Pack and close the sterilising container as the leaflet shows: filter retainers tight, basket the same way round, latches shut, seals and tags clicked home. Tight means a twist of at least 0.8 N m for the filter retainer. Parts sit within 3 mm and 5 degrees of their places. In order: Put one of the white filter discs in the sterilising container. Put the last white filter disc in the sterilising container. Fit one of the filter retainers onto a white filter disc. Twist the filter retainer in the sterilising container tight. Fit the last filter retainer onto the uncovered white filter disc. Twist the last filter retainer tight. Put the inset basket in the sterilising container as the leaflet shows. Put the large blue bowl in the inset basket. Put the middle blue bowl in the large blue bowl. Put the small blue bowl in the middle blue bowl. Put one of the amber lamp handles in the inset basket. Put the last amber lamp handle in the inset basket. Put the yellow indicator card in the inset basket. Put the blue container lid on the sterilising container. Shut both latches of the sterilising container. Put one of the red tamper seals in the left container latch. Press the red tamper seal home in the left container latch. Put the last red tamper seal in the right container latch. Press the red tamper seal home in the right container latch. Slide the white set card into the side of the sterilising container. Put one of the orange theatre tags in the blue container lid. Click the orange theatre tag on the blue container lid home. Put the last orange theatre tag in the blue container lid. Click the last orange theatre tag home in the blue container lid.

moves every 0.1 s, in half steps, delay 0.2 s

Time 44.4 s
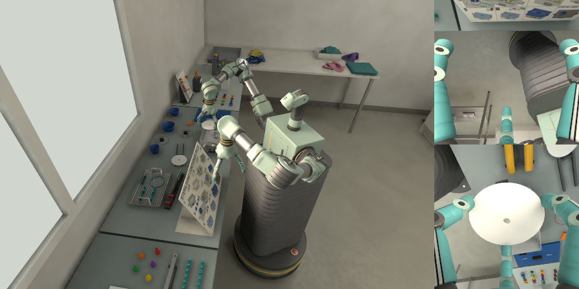C538 R494719574500600500441500580096t500446647i550528647m451528647e540648626 L514701458500600500464500593142t500582647i571459647m429459647e562659410

R528588581500480502500
R528590581500480500500
R528588577500480500500
R526580569502480500500
R523568560502484500500
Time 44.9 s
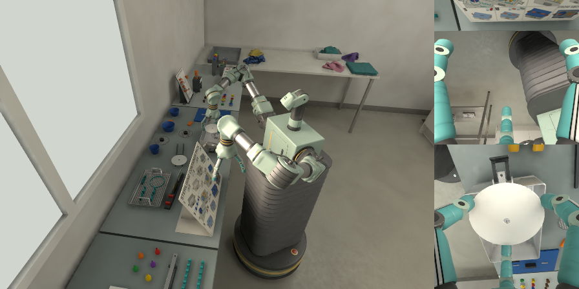C538 R499738590500600499430500572096t500446647i550528647m451528647e546663641 L514701458500600500464500593142t500582647i571459647m429459647e562659410

R517550545502488500500
R513534532
R507516517502496500500
hold
R504498501
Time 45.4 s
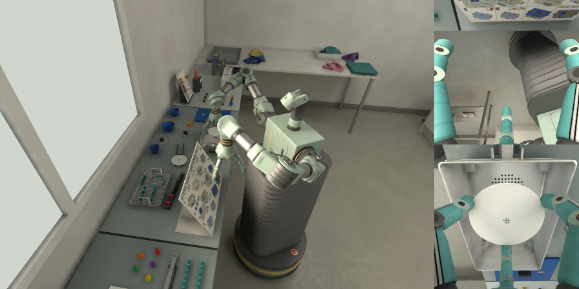C538 R503752602500600499423500563096t500446647i550528647m451528647e553670647 L514701458500600500464500593142t500582647i571459647m429459647e563659409

R504498499500500500500
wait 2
R502512500
R500532500
R500558500
R498576498
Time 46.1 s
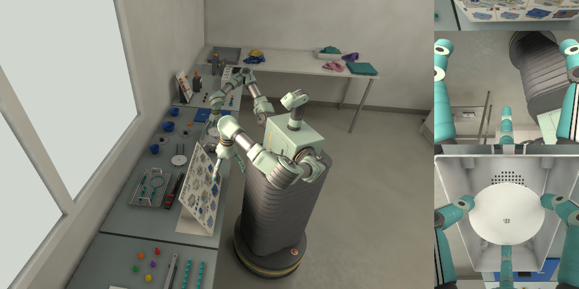C538 R503754603500600500422500563096t500446647i550528647m451528647e553670647 L514701458500600500464500593142t500582647i571459647m429459647e563659409

R500586498
R502586498500500500500
R504576501
R504560499
R504542499
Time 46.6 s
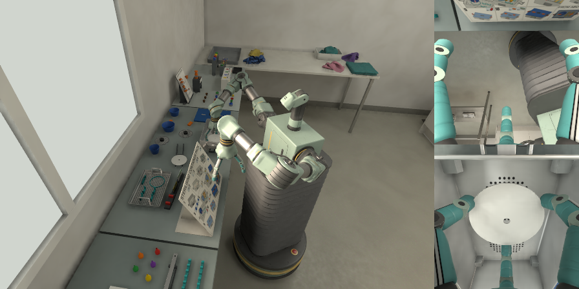C538 R502770603500600500422500563096t500446647i550528647m451528647e548680648 L514701458500600500464500593142t500582647i571459647m429459647e562659410

R504528499
R502520500
R502516500
hold
hold
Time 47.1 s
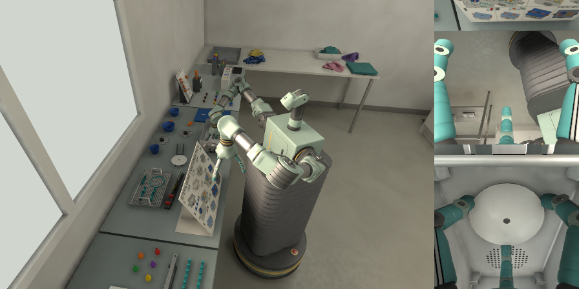C538 R503780603500600500422500563096t500446647i550528647m451528647e545688649 L514701458500600500464500593142t500582647i571459647m429459647e563659409

hold
hold
R502498498t500501500i499500500m501500500
Rt500501500i500500501m500500501
Rt500498500i502501500m499501500
Rt500497500i503501500m497501500
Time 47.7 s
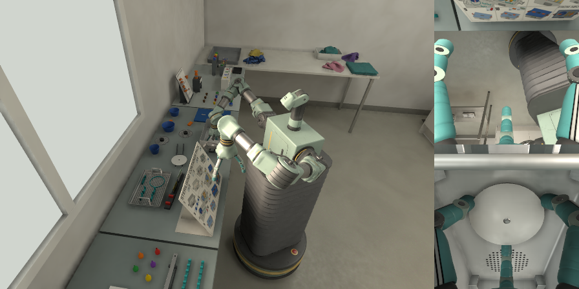C538 R502782603500600500422500563096t500446647i550529647m451528647e544689649 L514701458500600500464500593142t500582647i571459647m429459647e563659409

Rt500496500i504502500m496502500
Rt500493500i506503500m494503500
Rm494504500
Ri504503499m494503499
Rt500498499i501501499m496502499
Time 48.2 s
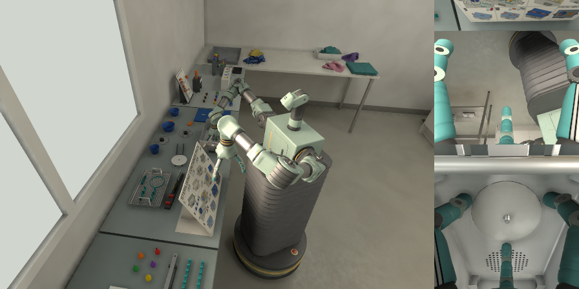C538 R502782603500600500422500563107t500440647i554531647m447531647e544689649 L514701458500600500464500593142t500582647i571459647m429459647e563659409

Rm499501499
R502486500t500499500i499499500m501500500
R502470500t500499500m502499500
R502446500i499500500
R504424499
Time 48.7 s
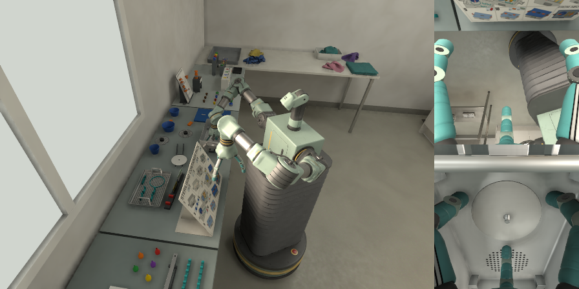C538 R502781603500600500422500563113t500436647i556532647m443533646e544689649 L514701458500600500464500593142t500582647i571459647m429459647e563659409

R504402499
R504386499e531436493
R502388498
R502410500
R502440500
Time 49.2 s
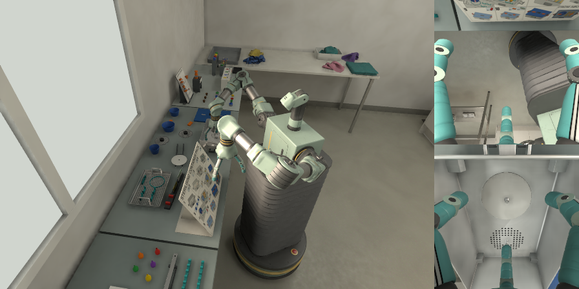C538 R502763603500600500422500563112t500436647i555532647m444532646e549677648 L514701458500600500464500593142t500582647i571459647m429459647e563659409

hold
hold
hold
hold
R504496499
B504497500
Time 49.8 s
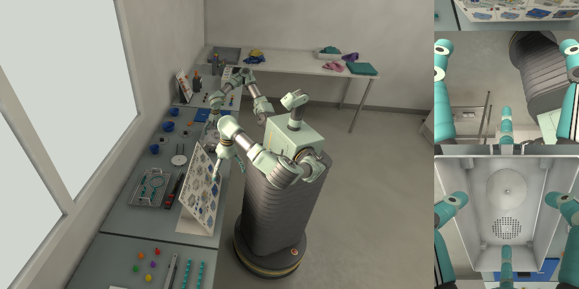C538 R502753603500600500422500563112t500436647i555532647m444532646e553670647 L514701458500600500464500593142t500582647i571459647m429459647e562659410

B514490500
B526482500
B533477499
B532477499
B523483500
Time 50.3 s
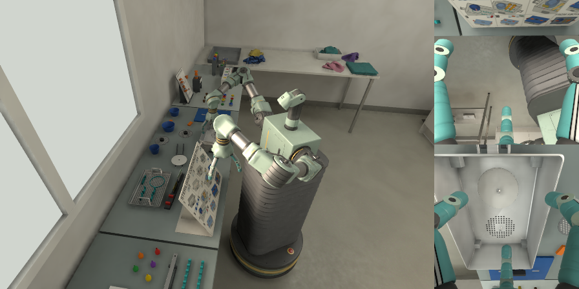C538 R495752605499600500422500563112t500436647i555532647m444532646e546670648 L507700459499600500464500593142t500582647i571459647m429459647e556659411

hold
hold
hold
hold
hold
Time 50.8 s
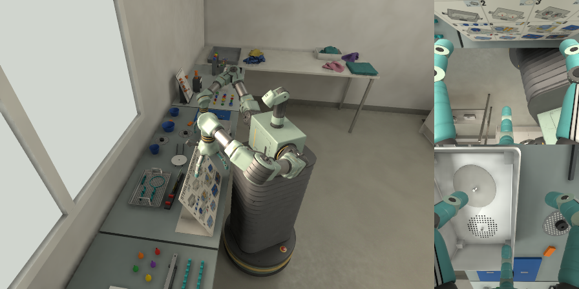C538 R485753608500600500422500563112t500436647i555532647m444532646e536670651 L497701463500600500464500593142t500582647i571459647m429459647e545659413

hold
hold
hold
hold
hold
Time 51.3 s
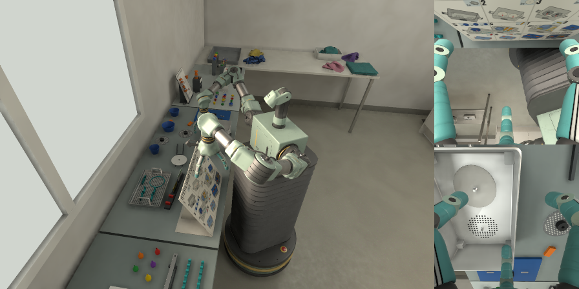C538 R483754608501600499422501563112t500436647i555532647m444532646e535671651 L495701463501600500464501593142t500582647i571459647m429459647e544659414

hold
hold
R489492490500516500500t500498500i502501500m499501500 L500498500
R479484477500538500500
R464474456500568500500
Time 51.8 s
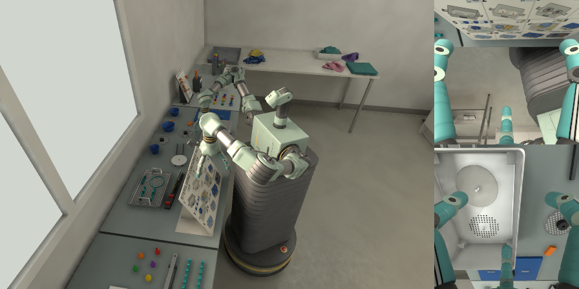C538 R484753608500600500423500563112t500436647i555532647m444532646e535670651 L496701463500600500464500593142t500582647i571459647m429459647e544659414

R451468440500592500500
R440468430500608500500e416488455
R436472427500612500500e415460436
R431478423500616502500e415446422
R428484418500620502500e412456416
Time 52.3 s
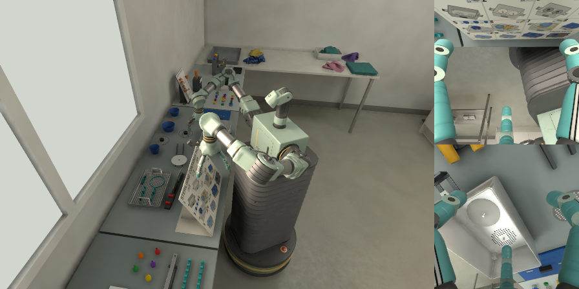C538 R474748597501600500471500596115t500434647i557533647m443533646e524673648 L496701463500600500464500593142t500582647i571459647m429459647e545659414

R426494416500626502500e412470414
R428508418498628502500e414482412
R431526421498628502500e418496414
R436542427500628502500e422508417
R442558432500628502500
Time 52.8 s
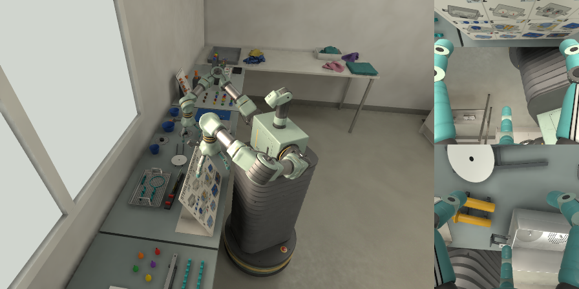C538 R458747580501600500559499581115t500434647i557533647m443533646e506664630 L496701462500600500464500593142t500582647i571459647m429459647e545659414

R447570439500626502500
R454572446500618502500
R461566453500604502500
R471552465500582502500
R480536475500558502500
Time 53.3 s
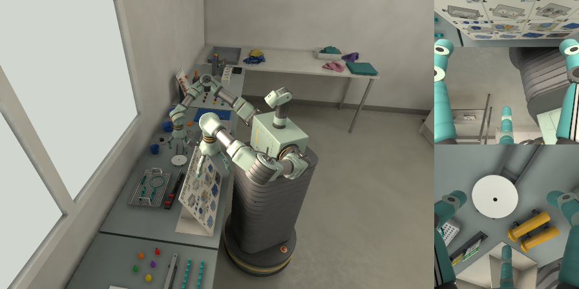C538 R446761567501600500600499501115t500434647i557533647m443533646e490668613 L496701462500600500464500593142t500582647i571459647m429459647e545659414

R488520484500536502500
hold
hold
hold
hold
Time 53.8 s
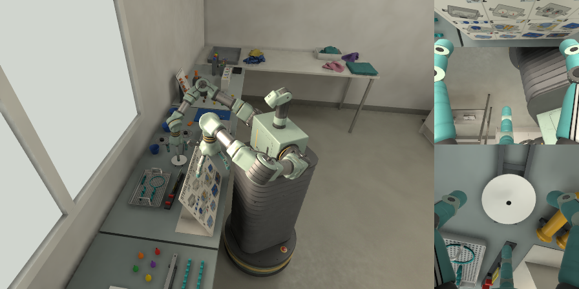C538 R442768562500600500594500467115t500434647i557533647m443533646e484672605 L496701463500600500464500593142t500582647i571459647m429459647e545659414

R506522501
R510546500e486534498
R510560500
R508556499
R504548499
R504540499
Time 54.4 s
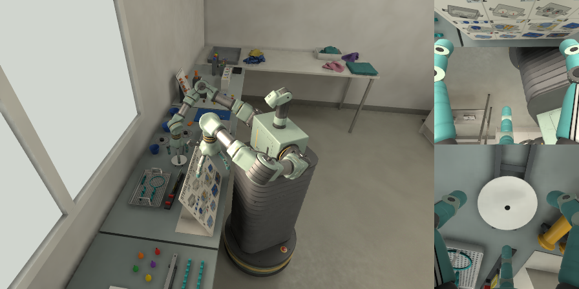C538 R443775562500600500594500467115t500434647i557533647m443533646e483676605 L496701462500600500464500593142t500582647i571459647m429459647e545659414

R504524499
hold
hold
hold
Rt500506500i492495500m508495500
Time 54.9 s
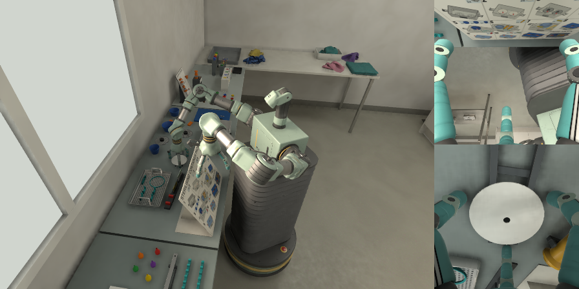C538 R443783562500600500594500467115t500434647i557533647m443533646e481680604 L496701463500600500464500593142t500582647i571459647m429459647e545659414

hold
hold
hold
hold
hold
hold
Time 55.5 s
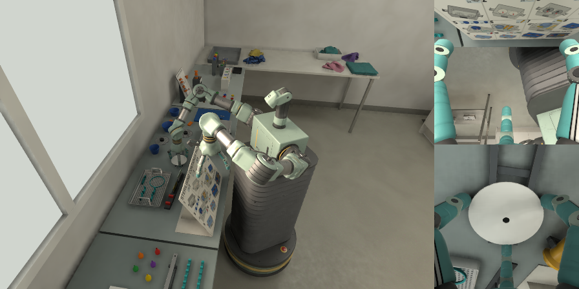C538 R443783562500600500594500467100t500440647i549529647m451528646e481680604 L496701462500600500464500593142t500582647i571459647m429459647e545659414

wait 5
Rt500504500
hold
Rt500504500
Rt500504500
Rt500504500
Rt500504500
Rt500504500i499499500m501499501
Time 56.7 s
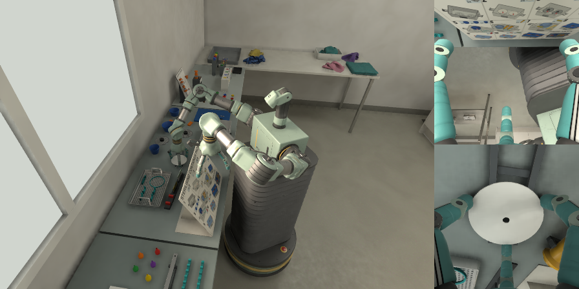C538 R443783562500600500594500467097t500444646i549529647m451528646e481680604 L496701463500600500464500593142t500582647i571459647m429459647e545659414

Rt500504500i498498500
hold
Rt500504500i498497500m501498500
Rm501497500
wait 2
R502484500
R502470500
R502452498
R504444499
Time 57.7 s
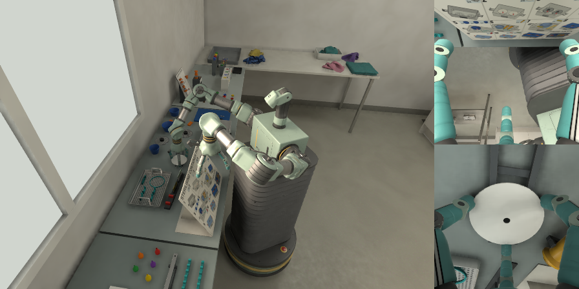C538 R443782562500600500594500467096t500446647i549529646m450528647e481680604 L496701463500600500464500593142t500582647i571459647m429459647e545659414

R504438499
R504440501
R502448500
R502460498
R502476498
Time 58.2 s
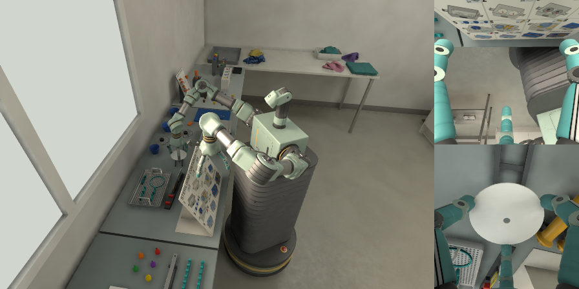C538 R443770562500600500594500467096t500446647i549529646m450528647e484674606 L496701463500600500464500593142t500582647i571459647m429459647e545659414

hold
hold
hold
R512482504500512500500
R523466510500528500500
R540440518500554502500e531470533
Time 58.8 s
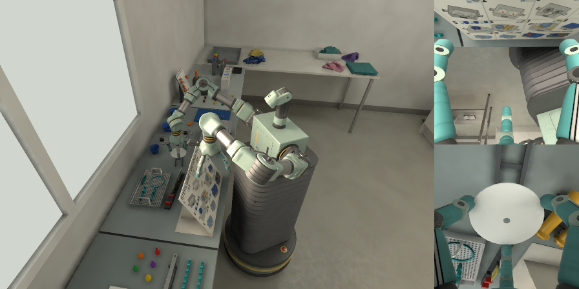C538 R443767562500600500594500467096t500446647i549529646m450528647e485671606 L496701462500600500464500593142t500582647i571459647m429459647e545659414

R553418524500574500500
R566400529500592500500
R572390531500604500500
R576386532500610500500
R576384534500610500500e579448549
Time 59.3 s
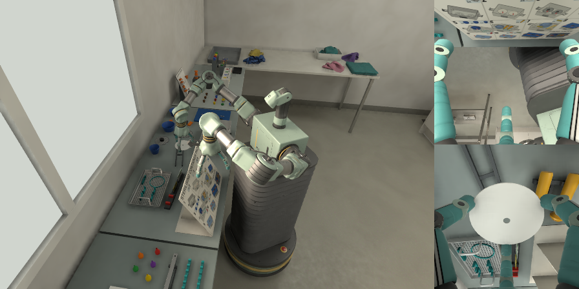C538 R452752567500600500568500426096t500446647i549529646m450528647e493663614 L496701463500600500464500593142t500582647i571459647m429459647e545659414

R576386534500608498500e580454545
R574390534500604498500e579458539
R566402529500594498500e570462529
R555416525500578498500
R542438517500558498500
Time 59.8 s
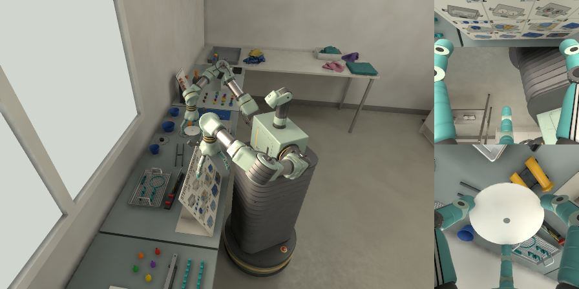C538 R468728575499600500494499400096t500446647i549529646m450528647e512652626 L496701463500600500464500593142t500582647i571459647m429459647e545659414

R529456511500540498500
R517476505500522498500
R508488501
R504494501
hold
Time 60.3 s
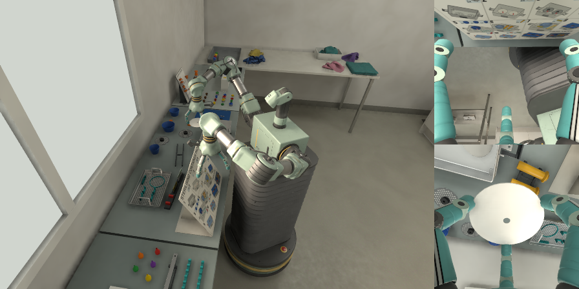C538 R475717578500600499459499409096t500446647i549529646m450528647e522647630 L496701462500600500464500593142t500582647i571459647m429459647e545659414

hold
R502496498
hold
R500496498502502500500e498488486
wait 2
R502496498500500500500
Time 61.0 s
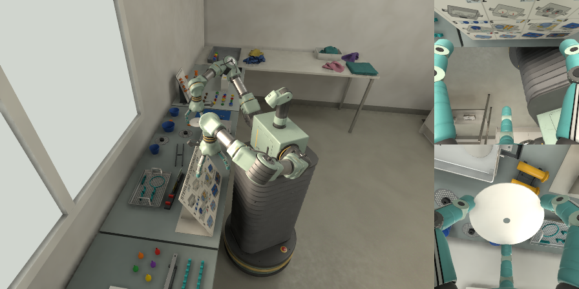C538 R475717578500600500458500409096t500446647i549529646m450528647e522646629 L496701463500600500464500593142t500582647i571459647m429459647e545659414

hold
R504498499
R506500501500498500500
R511506510500492500500
R518514525500482500500
R529526547500470500500
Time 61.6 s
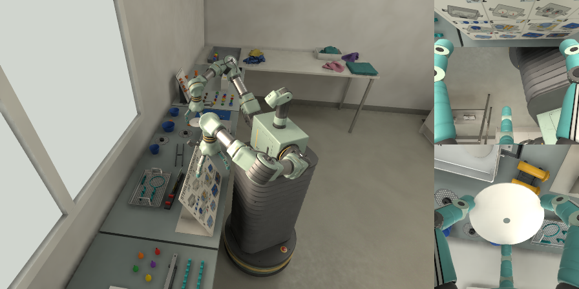C538 R475717578500600500458500409096t500446647i549529646m450528647e523645628 L496701463500600500464500593142t500582647i571459647m429459647e545659414

R539536565500458502500
R549546578500448500500
R554552585500440500500
R555556589500438500500
R555558589502436500500
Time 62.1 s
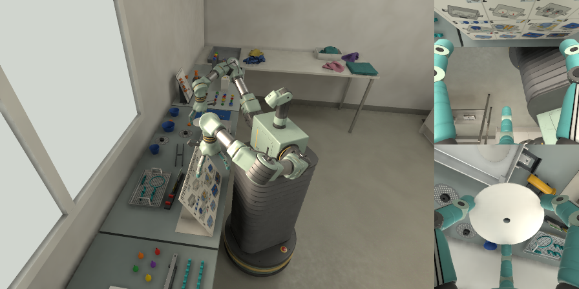C538 R480723588500600500480500402096t500446647i549529646m450528647e529653639 L496701463500600500464500593142t500582647i571459647m429459647e545659414

R557558590502436500500
R557558592502438500500
R557556592502438500500
R557556592502438500500
R555554589502438500500
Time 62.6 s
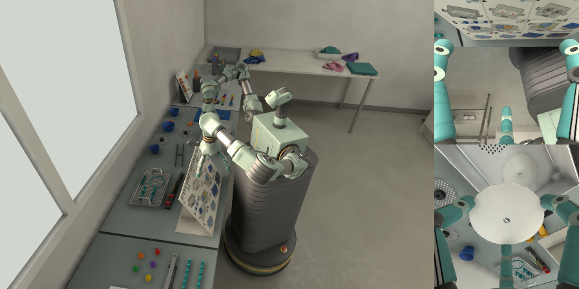C538 R492737608500600499528499404096t500446647i549528646m450528647e547664652 L496701463500600500464500593142t500582647i571459647m429459647e545659414

R553552587502442500500
R547546576502448500500
R539538563502458500500
R529526545502468500500
R521518532502478500500
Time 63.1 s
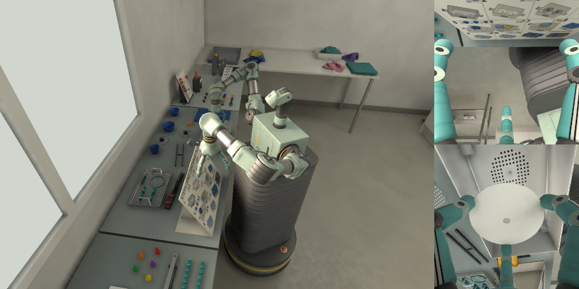C538 R503749627500600499566500425096t500446647i549528646m450528647e564664653 L496701463500600500464500593142t500582647i571459647m429459647e545659414

R514508516
R507502507500494498500
hold
hold
hold
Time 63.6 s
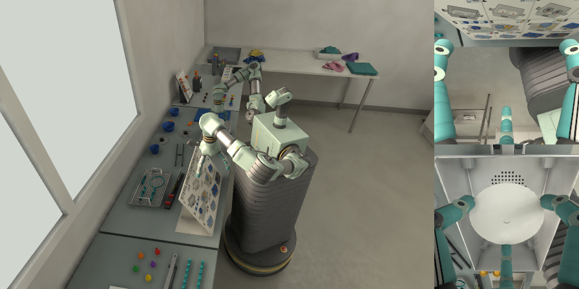C538 R507753634500600500578500437096t500446647i549528646m450528647e568664652 L496701463500600500464500593142t500582647i571459647m429459647e545659414

R504514499
R505532497
R505558497502500502500
R503576496
R503586496
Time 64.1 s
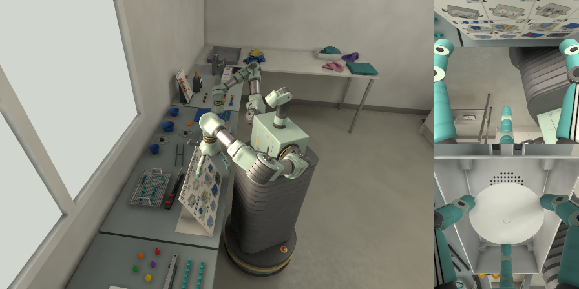C538 R507756634501600500578499437096t500446647i549528646m450528647e567665653 L496701462500600500464500593142t500582647i571459647m429459647e545659414

R502586498
R502576498
R502560498
R504542499
R504528499
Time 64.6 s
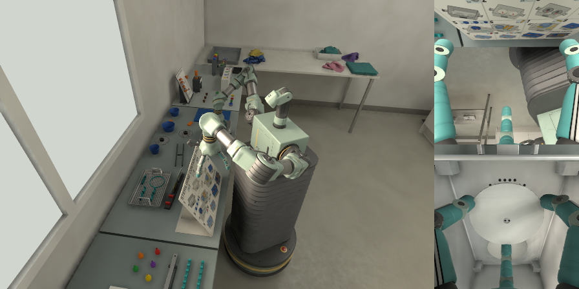C538 R507774634500600500578500437096t500446647i549528646m450528647e559673657 L496701463500600500464500593142t500582647i571459647m429459647e545659414

R502520498
R502516500
R502510500
hold
hold
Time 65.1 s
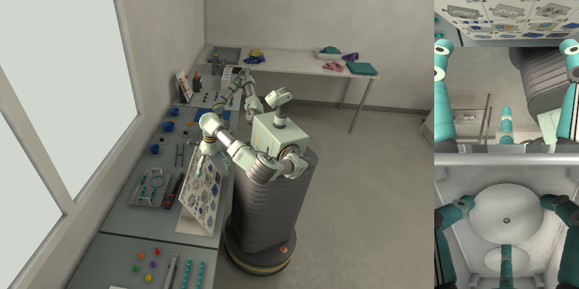C538 R507781634500600500578501437096t500446647i549528646m450528647e555677658 L496701462500600500464500593142t500582647i571459647m429459647e545659414

Ri499499500m501499500
hold
Rt500503500
Rt500501500i500499500m500499500
Rt500499500i501500500m499500500
Rt500498500i502501500m498501500
Rt500497500i503502500m497502500
Rt500496500i504502500m495503500
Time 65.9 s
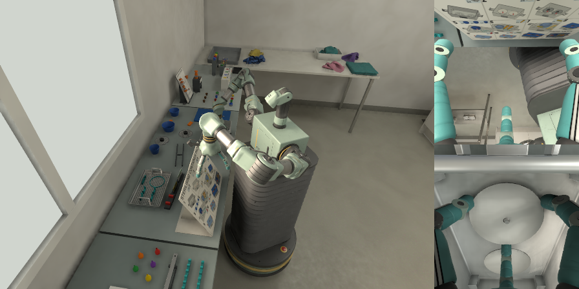C538 R507782634500600500578500437097t500445647i549529646m450528647e555677658 L496701463500600500464500593142t500582647i571459647m429459647e545659414

Rt500493500i505503500m492505500
Rt500494500i504502500m492505500
Rm493505499
Rt500498500m497503499
R502494498m500501500
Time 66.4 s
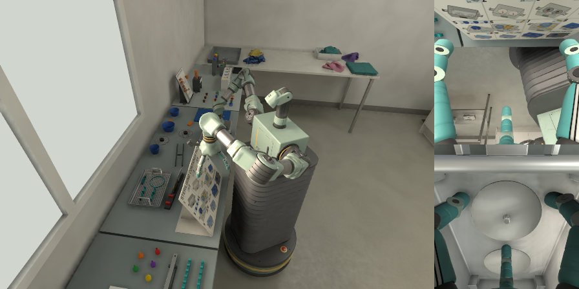C538 R507782634500600500578501437112t500437647i555532647m443532647e555677658 L496701463500600500464500593142t500582647i571459647m429459647e545659414

R502480498m503498500
R502460500
R502436500
R502414498
R502394498e545454483
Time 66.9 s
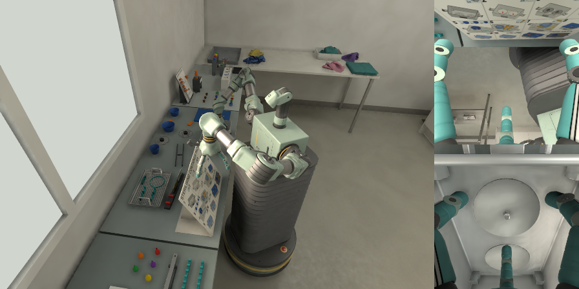C538 R507778634500600500578501437113t500436647i555532647m444533646e556676657 L496701463500600500464500593142t500582647i571459647m429459647e545659414

R502384498e548452479
R502398498
R502422498
R502456498
hold
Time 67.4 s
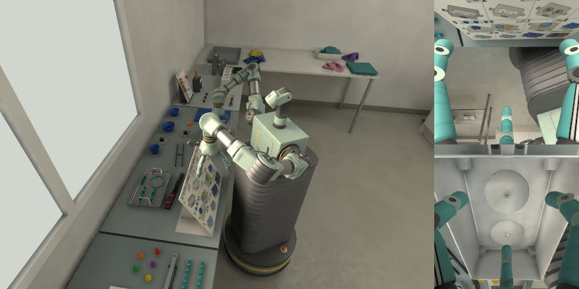C538 R507757634499600501578501437112t500436647i555532647m444532646e566665653 L497701462500600500464500593142t500582647i571459647m429459647e545659414

hold
hold
hold
R502474498
R499448496500496500500
R485426492500484500500
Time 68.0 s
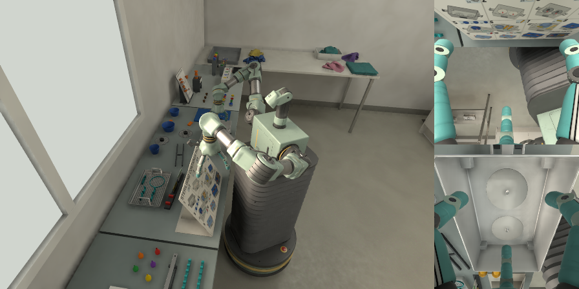C538 R507753634500600500578501437112t500436647i555532647m444532646e568663652 L496701463500600500464500593142t500582647i571459647m429459647e545659414

R472420484500472500500
R468430483498470500500
R474448484498474498500
R485472492
R495486495500492500500
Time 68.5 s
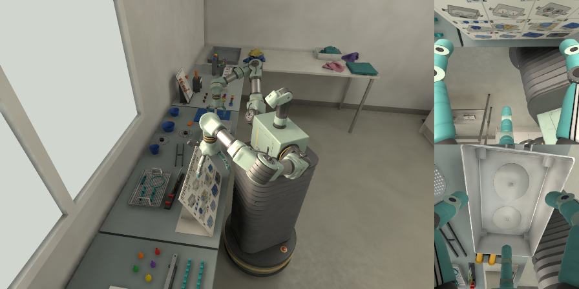C538 R503740632500600500585500448112t500436647i555532647m444532646e567658649 L496701462500600500464500593142t500582647i571459647m429459647e545659414

hold
L504498499
hold
hold
hold
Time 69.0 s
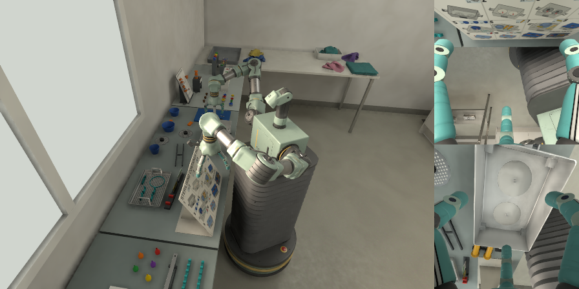C538 R501737631500600500589500454112t500436647i555532647m444532646e566657649 L496701463500600500464500593142t500582647i571459647m429459647e545659414

R502502500498498500500e496514510
R502506498496494499500e496526516
R502512498494492499500e494538523
R503516496494488499500e492548525
R501520494492484497500e489560531
R498524490490480496500e483568532
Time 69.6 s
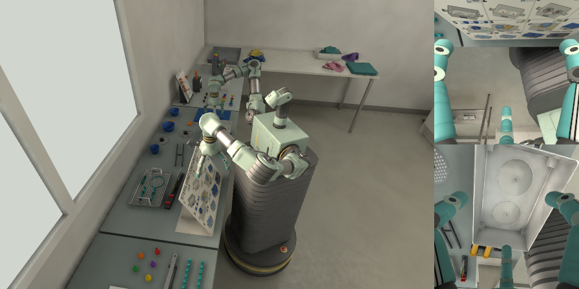C538 R501738631501600498590498456112t500436647i555532647m444532646e566660651 L496701462500600500464500593142t500582647i571459647m429459647e545659414

R492526485488478496500e477576533
R487526480488474498500e471582530
R482526475490468498500e461590528
R477524468490464498500e448590522
R470520461490462498500e437588516
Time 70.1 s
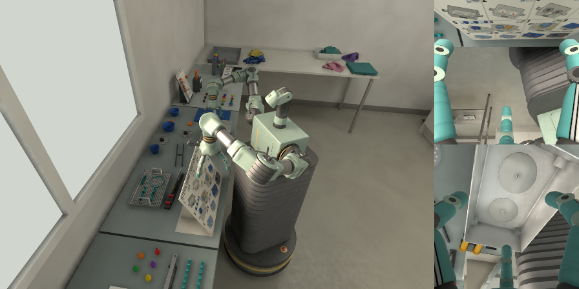C538 R499744628504599491595494470112t500436647i555532647m444532646e563675657 L496701463500600500464500593142t500582647i571459647m429459647e544659414

R465512454492460501500e428584509
R459504449494458501500e422582504
R456494447495456503500e412570494
R452484444497456504500e405560487
R452472442499458506500e402542479
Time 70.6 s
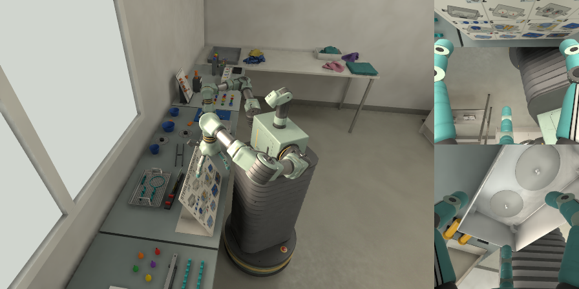C538 R492748620508599485600492499112t500436647i555532647m444532646e550694661 L496701463500600500464500593142t500582647i571459647m429459647e545659414

R452462442503458507500e403524475
R454454442505460507500e406510467
R458448445507464509500
R464442448507468509500
R469440453509470509500e427480462 Le498500502
